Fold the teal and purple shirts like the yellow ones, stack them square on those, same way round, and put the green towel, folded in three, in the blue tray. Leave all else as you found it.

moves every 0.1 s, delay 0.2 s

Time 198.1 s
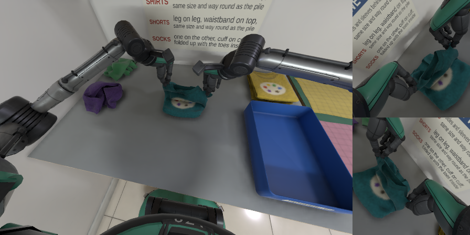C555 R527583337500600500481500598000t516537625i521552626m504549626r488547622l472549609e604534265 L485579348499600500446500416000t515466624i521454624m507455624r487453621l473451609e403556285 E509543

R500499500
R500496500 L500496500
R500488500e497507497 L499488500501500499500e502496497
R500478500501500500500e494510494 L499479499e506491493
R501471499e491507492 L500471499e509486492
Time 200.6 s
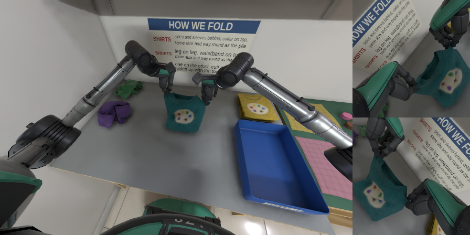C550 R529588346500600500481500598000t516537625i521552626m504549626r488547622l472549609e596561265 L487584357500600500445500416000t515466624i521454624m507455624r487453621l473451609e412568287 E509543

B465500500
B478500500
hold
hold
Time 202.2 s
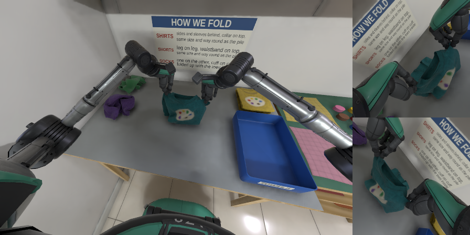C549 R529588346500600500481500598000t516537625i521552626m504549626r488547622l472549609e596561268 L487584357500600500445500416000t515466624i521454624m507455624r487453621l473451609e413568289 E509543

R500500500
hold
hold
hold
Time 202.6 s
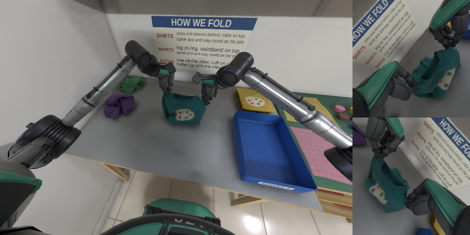C549 R529588346500600500481500598000t516537625i521552626m504549626r488547622l472549609e596561268 L487584357500600500445500416000t515466624i521454624m507455624r487453621l473451609e413568289 E509543

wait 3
R500501494 L499501493500501500500
R499503488500499500500 L498503486
R498505481500498500500 L496505476500502500500
R496505476500497500500 L495505470500503500500
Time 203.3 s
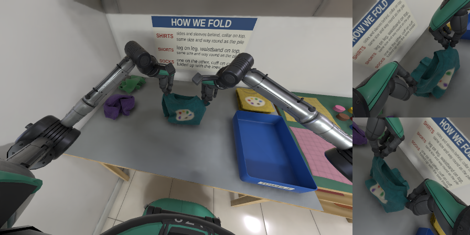C549 R529589344500600500481500598000t516537625i521552626m504549626r488547622l472549609e597562266 L487585355500600500445500417000t515466624i521454624m507455624r487453621l473451609e411569287 E509543

R496506473500497500500 L494506467500504500500
R496506473500497500500 L494507467500504500500
R497508474499497500500 L494508467500504500500
R497508474499497500500 L495509468499504500500
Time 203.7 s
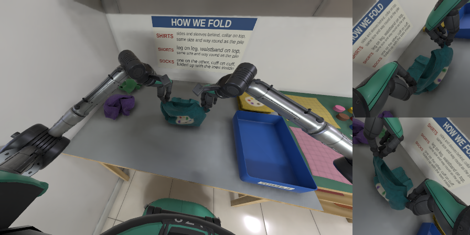C549 R527591334500600501477499597000t516537625i521552626m504549626r488547622l472549609e601564262 L485587342500600501441501419000t515466624i521454624m507455624r487453621l473451609e404571281 E509543

R496509475499497500500 L495509470499504500500
R496510476500497500500 L495511471499504500500
R496514477500497500500 L496514472500504500500
R497517478500497500500 L496517474500504500500
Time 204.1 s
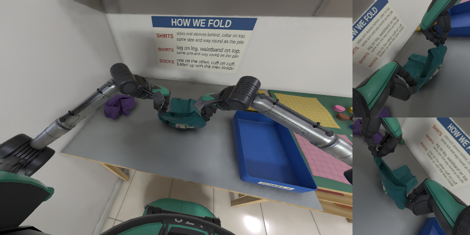C549 R526594324500600500473500596000t516537625i521552626m504549626r488547622l472549609e604566256 L483591330500600500437501423000t515466624i521454624m507455624r487453621l473451609e397571274 E509543

R497519478499497500500 L496520475500504500500
R497521479499497500500e507503487 L496523476499504501500
R497523479500497500500 L496525476499505501500
R498524480500497500500 L496526477500505500500
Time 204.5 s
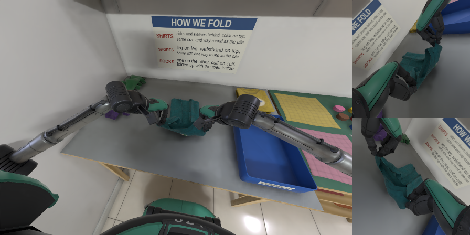C549 R525602315500600500469500595000t516537625i521552626m504549626r488547622l472549609e607568251 L481599320500600501432500426000t515466624i521454624m507455624r487453621l473451609e390571266 E509543

R497524480500497500500 L496527477500504500500
R497523481500497500500 L496527478500504500500
R497523481 L497526478
R498523481 L497526479500502500500
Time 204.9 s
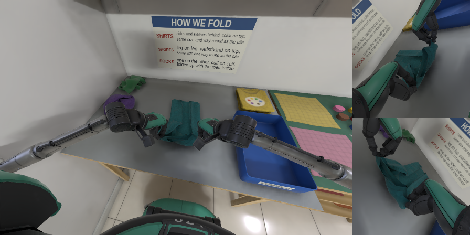C549 R524612308500600500465500594000t516537625i521552626m504549626r488547622l472549609e609570245 L480609310500600500428500431000t515466624i521454624m507455624r487453621l473451609e385569258 E509543

R498522482 L497526480
R497521483 L496526481
R497518486 L497522484
R498513490 L498516488
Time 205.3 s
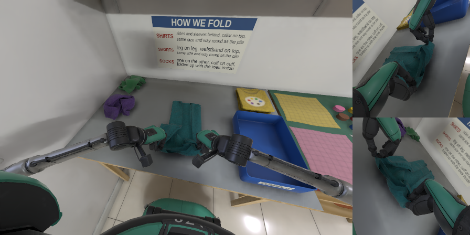C549 R523621300500600500464500593000t516537625i521552626m504549626r488547622l472549609e609573240 L478620302500600500427500432000t515466624i521454624m507455624r487453621l473451609e382568252 E509543

R500507494 L499508494
R500503498
hold
hold
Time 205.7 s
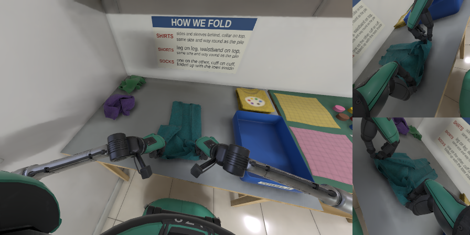C549 R522624298500600500464499593000t516537625i521552626m504549626r488547622l472549609e609574238 L478624299500600500427500432000t515466624i521454624m507455624r487453621l473451609e382568250 E509543

hold
hold
hold
hold
L501500500
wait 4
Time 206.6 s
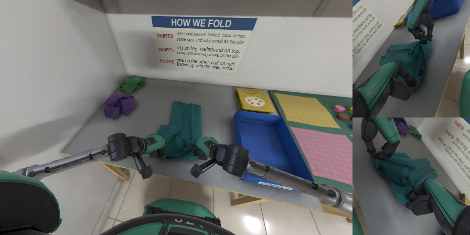C549 R522624298500600500464500593000t516537625i521552626m504549626r488547622l472549609e609574238 L478624299500600500427500432000t515466624i521454624m507455624r487453621l473451609e382568250 E509543

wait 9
Rt503533484i497479490m501491495 Li498515492
Rt501520492i499492497m500500498r499508501l498507501 Lt502481493i499503498m498499499r499492501l498493501
Rt499498498i500509500m500513500r499520501l498518501 Lt501501499i500485502m497483502r499479502l498483501
Rt499483500i500521499m500523500r499527501l500525500 Lt500514501i500477501m499477502r499478501l499476500
Rt499479501i499521499m500520500r501519499l501518499 Lt500519501i500475500m498474501r501485500l501482500
Rt499481501i499519498m500514500r501510498l501509499 Lm499485500r502492499
Rt500493500i498512498m500507500l501505499 Lt500506501i500492500r501494499l501494499
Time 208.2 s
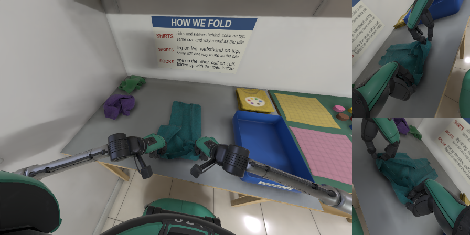C549 R522624297500600500464500593019t515530624i522564626m504565625r487569623l471569610e609574238 L478624299500600500427500432019t515471624i521438626m505437626r486433623l471432610e382568250 E509543

Ri499508498m500503500 Lt500501500m500498500
Rt500501500i499504499r500501500
Rt500501500i500498501
Ri501495502
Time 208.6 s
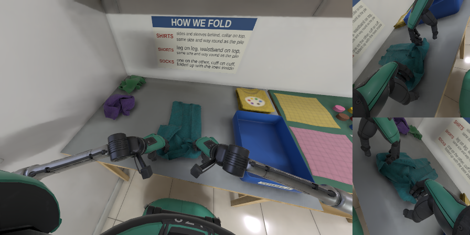C549 R522624297500600500464500593044t515518624i520580624m504575625r488575621l472577609e609574238 L478624299500600500427500432041t515481624i521425625m504426625r487426622l472423609e382568250 E509543

Ri501494502
R500499499 L499499499
R501498495 L498498496
R501496490 L497496493
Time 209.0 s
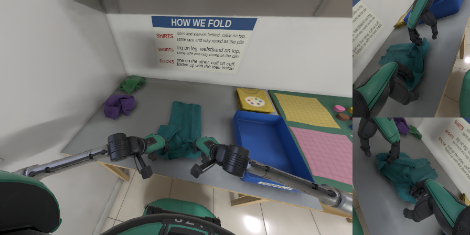C549 R522624298500600500464500593041t515519624i521576625m504574625r488575621l472577609e609574238 L478624299500600500427500432041t515481624i521425625m504425625r487425622l472423609e382568250 E509543

R501493487500499499500 L497492494
R501489488500498500500 L496488497500502500500
R502483493500497500500e508489501 L495483504500503500500
R504480497500497500500 L494480509500504500500
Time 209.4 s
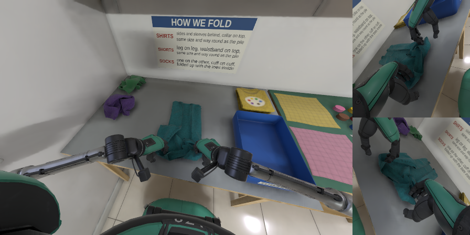C549 R522622294500600500464500593040t515519624i521574626m504574625r488575621l472577609e611573236 L477622297500600500427500432041t515481624i521425625m504425625r487425622l472423609e380565250 E509543

R505479501500495500500 L493479513500504500500
R507481504500495500500 L492481514500504500500
R507483508500494500500 L493483515500504500500
R508484510499494500500 L493484515500505500500
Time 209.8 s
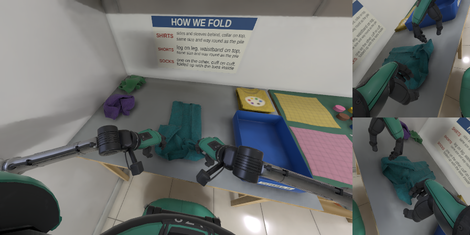C549 R524614293500600501459499591040t515519624i521574626m504575625r488575621l472577609e614567236 L474614300500600500423500436041t515481624i521425625m504425625r487425622l472423609e378558252 E509543

R509484513499494500500 L492484517500505500500
R510484515500494500500 L492485518500504500500
R510485517500494500500 L493485518500504500500
R510485517500494500500 L493485518500504500500
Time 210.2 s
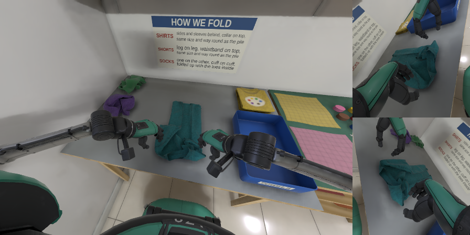C549 R527608297500600500451500587040t515519624i521574626m504575625r488575621l472577609e616562237 L471608307500600501419500441041t515481624i521425625m504425625r487425622l472423609e377554254 E509543

R510485517500495500500 L492485518500505500500
R509485516500495500500 L493486517499505500500
R507488513500496500500 L494488514
R506491509500497500500 L496491510500502500500
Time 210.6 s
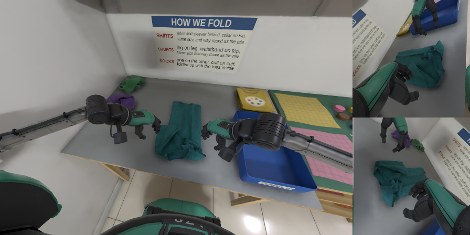C549 R531602304500600500445500583040t515519624i521574626m504575625r488575621l472577609e618558239 L468602314500600501416500446041t515481624i521425625m504425625r487425622l472423609e377553256 E509543

L497495505
R501498501
hold
hold
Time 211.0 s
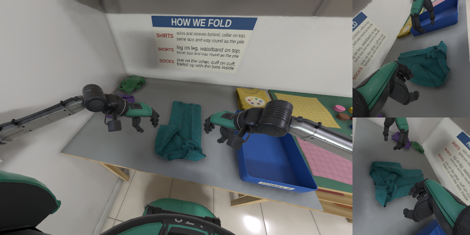C549 R533599307500600500442500581040t515519624i521574626m504575625r488575621l472577609e618557239 L467599318500600500414500449041t515481624i521425625m504425625r487425622l472423609e378553257 E509543

R498501507501501500500t500503500i500496500m500497500r500497500l500495500 L503501499500499500500t500497500i500503500m500503500r500503500l500504500
R497502514502502500500t500505500i500494500m500495500r500496500l500494500 L506502498500498500500t500495500i500505500m500505500r500505500l500506500
R494503524502504501500i500494500r500496500l500494500 L510503497500496500500i500505500m500505500r500505500
R493502530502505502500t500505500i500494500m500495500r500496500l500495500 L513503497500494500500t500496500i500505500m500505500r500505500l500505500
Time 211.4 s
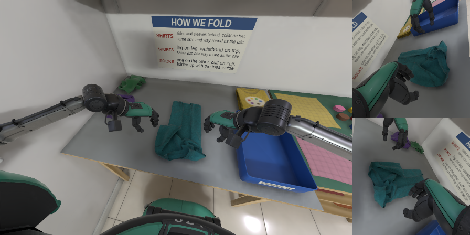C549 R533599310500600501443499582035t515521624i521571626m504572625r488573621l472573609e617558241 L468599318500600500415500447036t515479624i521428625m504428625r487428622l472426609e378554258 E509543

R492502534503506502500t500504500i500494500m500495500r500496500l500495500 L514503496500494500500t500497500i500505500m500505500r500505500l500505500
R492503535504506501500t500505500i500494500m500495500r500496500l501495500e485508520 L514503496500494500500t500497500i500505500m500505500r500505500l500505500
R491503534504506501500t500505500i500494500m500495500r500496500l501495500e484507520 L514503496500494500500t500497500i500505500m500505500r500505500l500505500
R491502534503507502500t500505500i500494500m500495500r500496500l500495500 L515503496500493500500t500497500i500505500m500505500r500505500l500505500
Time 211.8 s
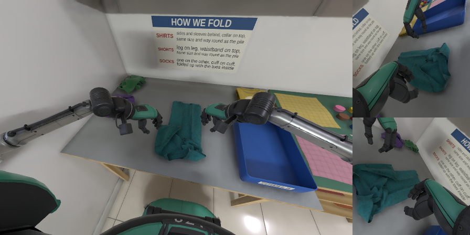C549 R529601323498600504449495586023t515526625i521563626m504566625r488568621l472567609e611562249 L473601316500600500419500441025t515474624i521434625m504434625r487434622l472432609e381559260 E509543

R492503534503507502500t500505500i500494500m500495500r500496500l500496500 L515503496500494500500t500496500i500505500m500505500r500505500l500505500
R492504534504506502500t500505500i500494500m500495500r500496500l500496500 L514503496501494500500i500505500m500505500r500505500l500505500
R491504534504506502500t499505500i500493500m500495500r500496500l500496500 L514504496500494500500t499496500i500505500m500505500r500505500l500505500
R490504533504506502500t499505500i500494500m500495500r500496500l500496500 L513505496500494500500t499496500i500505500m500505500r500505500l500505500
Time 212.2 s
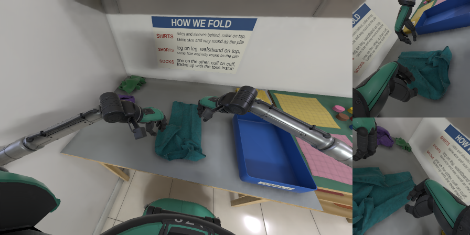C549 R526602337496600508457491590010t516533625i521556626m504560625r488563621l472561609e604566257 L479602315500600500425500434015t516470624i521440626m504440625r487440622l472438609e385566262 E509543

R490505533504506501500t500505500m500495500r500496500l500496500 L513505496500493500500t500496500i500506500m500505500r500505500l500505500
R489506533504506501500t500505500m500495500r500496500l500496500 L513506496500493500500t500496500i500506500m500505500r500505500l500505500
R487507535504506501500t500505500m500495500r500496500l500496500 L514507496500492500500t500496500i500505500m500505500r500504500l500504500
R485508537504506501500t500502499i500499499m500499499r500494500l500497500 L514508496500492500500t500496500
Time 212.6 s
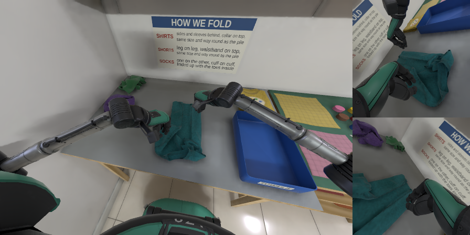C549 R522605350495599513465486593000t515538625i521550626m504554625r488558621l472556609e595568264 L484605313500600500431500427005t515466624i521446626m504446626r487446622l472445609e390572264 E509543

R484510538504506501500t501510497i500495498m500498499r500494500e471502520 L515510495501492500500t500495500
R484511538504506501500t501512496i500494498m500498499e469500519 L515512496501492500500t500495500e515514503
R485513535504506501500t501506498i500499499m500499500 L513514496500492500500t500495500e514514501
R486514531504506501500t501504499 L511514497500492500500t500497499i500502499m500501499e513513499
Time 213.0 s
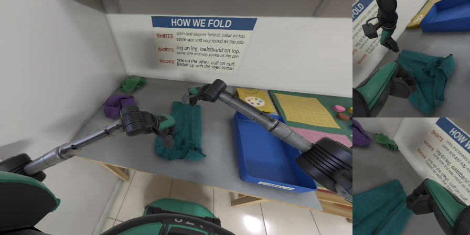C549 R516609366495598518472482594000t514540624i521548625m504551625r488551621l472553609e583569272 L490609311500600500440500420000t515461624i521449626m504450626r487449622l472447609e397579265 E509543

R490518523504506501500i499499499 L509518497500491499500t501488496i500507497m500503498
R493519517504505501500 L506519498500492500500t501487495i499508497
R497525510503503501500i500501500 L503525499500495500500t501494498i500504498m500501499
R499529505t501505498 L501528499t501498499i499503499m500501500
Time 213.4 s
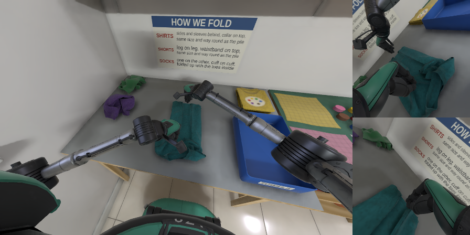C549 R511615376496597522480478595000t514539625i521548625m504551625r488551621l472553609e572571275 L494616310500600500450500414000t515458624i521449626m504451625r487449622l472447609e402584264 E509543

R500528501 L500527500i500503499m500501500
R500522500501501500500 L500521500m500501500
R500511500i500497499r500496500l500497500 L500512500
R501505500t503516494i499491496m500497498l500495500 Lt502486495i499512496m500505498r500504500l500504500
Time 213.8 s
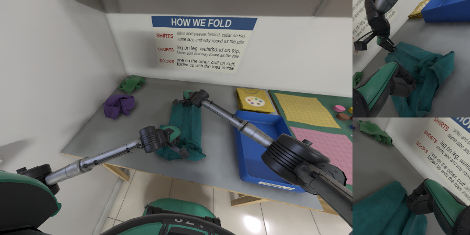C549 R511626377495597524481476595000t514539624i521548625m504551625r488551621l472553609e568574274 L494626310500600500451500413000t515459624i521449626m504451625r487449622l472447609e402586260 E509543

Rt505527488i498484493m500494497 Lt503475489i498518493m501508497
Rt505532484i498482491m501493496 Lt504470485i497520491m501509496
hold
R500500500 Li497519491
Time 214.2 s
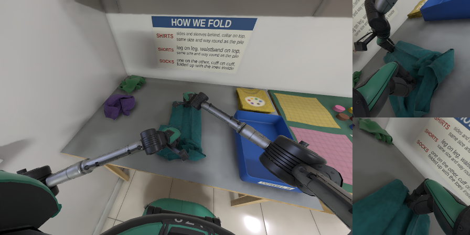C549 R511627377496597524482476595000t512543623i521546624m504550624r488547621l472549609e568574274 L494627310500600500451500413000t514456623i521451625m505453625r487452622l472451609e402586260 E509543

hold
Ri498482491
hold
R500500502
R501500504
R501499508t506527486
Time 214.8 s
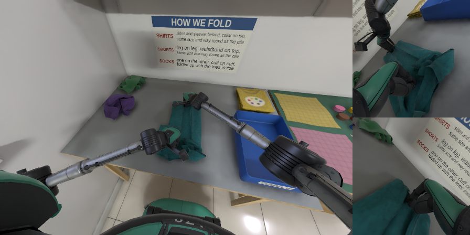C549 R511627377496597524482476595000t512545623i521548625m505551624r488547621l472548609e567574274 L494627310500600500451500413000t514455623i522452625m504453625r487453622l472451609e402586260 E509543

R502499511
R502499513
R502500514
R502500514
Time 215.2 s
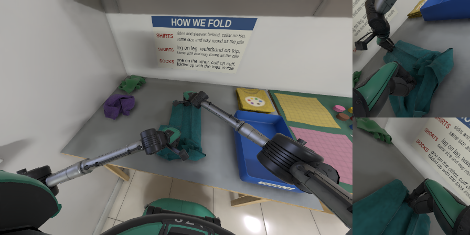C549 R512627381496597524482476595000t513545623i521548625m505551625r488547621l472548609e565572276 L494627310500600500451500413000t514455623i522452625m504453625r487453622l472451609e402586260 E509543

R502500514
R502499514
R502500514
R502500512
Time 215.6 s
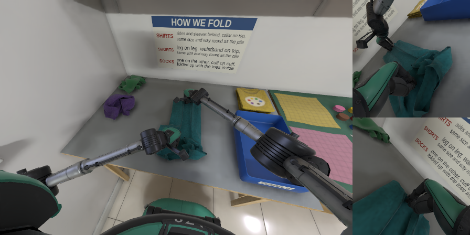C549 R513627386496597524482476595000t513545623i521548625m505551625r488547621l472548609e559569279 L494627310500600500451500413000t514455623i522452625m504453625r487453622l472451609e402586260 E509543

R502500509
R501499506
hold
hold
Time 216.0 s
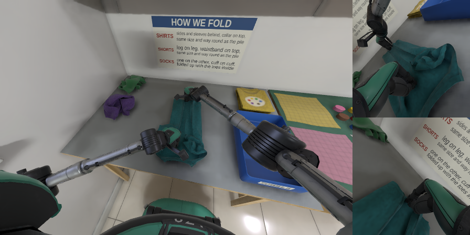C549 R513627391496597524482476595000t513545623i521548625m505551625r488547621l472548609e554566281 L494627310500600500451500413000t514455623i522452625m504453625r487453622l472451609e402586260 E509543

hold
hold
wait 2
R501490498499500500500t506526486l500501500 L500492500t505474486i497517491
R501480496498500500500t505515493i499492496m499499498r499506501l498506501 L499483500t504485492i498508496m500499498r499494501l498494501
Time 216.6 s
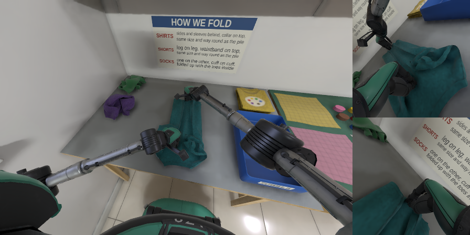C549 R513627391496597524482476595000t513545623i521548625m505551625r488547621l472548609e554566281 L494627310500600500451500413000t514455623i522452625m504453625r487453622l472451609e402586260 E509543

R502471492497499500500t503494500i500510501m499510501r499516501l498516502e524495501 L499475501t502507500i500492500m499483503r499484501l498487501
R503470488497497499500t502478502i500521501m499515501r500524500l500522501 L498474501500502500500t501523502i500479500m500480501r499477500l500475500
R505474483496495498500t502476503i500521500m500519502r500519500 L495477503500504500500t500525503i501481500m500477502r500480500l501481499
R506481478496493498500t501482502i500516500m500513501r501511499l502508499 L493482504500507500500t500518502i499484500m500489499r501490499
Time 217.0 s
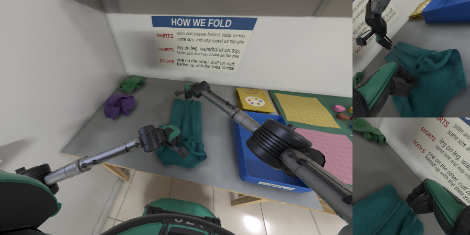C549 R514619389496598521481478596000t514543622i522553625m504556625r487557622l470559611e562565281 L494620310500600500451500413000t514456622i522447625m504444626r486443623l471442610e401584262 E509543

R508486471496492499500m500507500r500504500l501506499 L490486507500508500500m500494499r501496499l501496499
R510488466496492499500 L487488508500508500500
R512490461496492499500r500501500 L484490510500508500500
R512491458496492498500 L482491511500508500500
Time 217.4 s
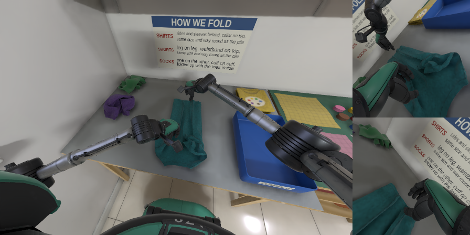C549 R516612379496599517472483594035t515522625i522572626m504572626r487572622l472573610e575566277 L490613313500600500443500418035t515478625i521428625m504428625r487428621l472426609e397579264 E509543

R513493455495492498500e538498480 L481492512500508500500
R514493453495492498500 L479493513500508500500
R515494451495491499500 L478494513500508500500
R515494449495491499500 L478494514500508501500
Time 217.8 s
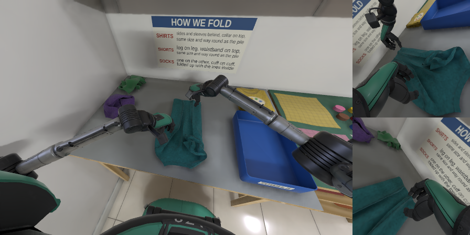C549 R521608362497599511462488592036t515522625i522572626m504572626r487573622l472575609e590566269 L483610317500600500434500425036t515479625i521428625m504427625r487427621l473425609e390572263 E509543

R515495449495492498500 L478493514500508500500
R515494449496492498500 L478493514499508500500
R515494450495492499500 L478493513500508500500
R514494453495492499500 L480493512500508500500
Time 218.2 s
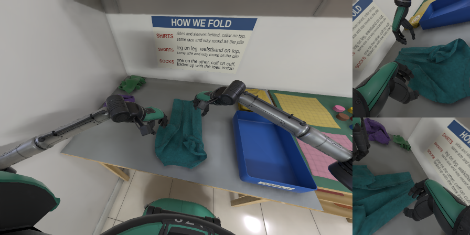C549 R527606342498600506451494587036t515522625i522572626m504572626r487573621l472575609e603565258 L474607323500600500426500433036t515479625i521428625m504427625r487427621l473425609e384564262 E509543

R511495462496493499500 L484494510500506500500
R508496473497495499500e514489486 L489495507500504500500
R504497486498497499500 L494497504500502500500
R502499495
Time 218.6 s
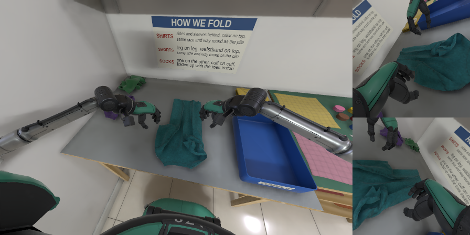C549 R532603325499600502443498582036t515522625i522572626m504572626r487573621l472575609e612561249 L467605328500600500420500440036t515479625i521428625m504427625r487427621l473425609e382559261 E509543

hold
hold
hold
R500499500
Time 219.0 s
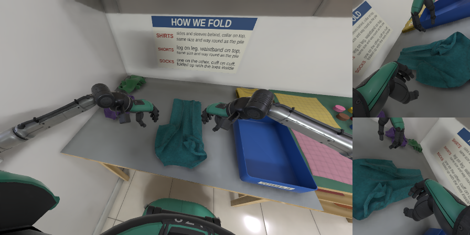C549 R533603322500600500441500581036t515522625i522572626m504572626r487573621l472575609e613560248 L466604328500600500419500441036t515479625i521428625m504427625r487427621l473425609e381559261 E509543

hold
R500499500
hold
R501499500
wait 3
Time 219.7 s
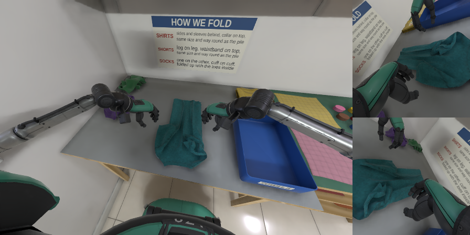C549 R533603322500600500441500581036t515522625i522572626m504572626r487573621l472575609e613560248 L466604328500600500419500441036t515479625i521428625m504427625r487427621l473425609e381559261 E509543

R507498507500501500500 L507500498500499500500t500494500i500505500m500505500r500505500l500506500
R516497515500502500500 L515500496500496500500e506506506
R528495526500503500500 L525500493500493500500m500505500
R535494532500504500500 L532499491500491500500t500496499m500501500r500502500
R536492534500505500500 L537500489500491500500t501492498i500504499m500502499
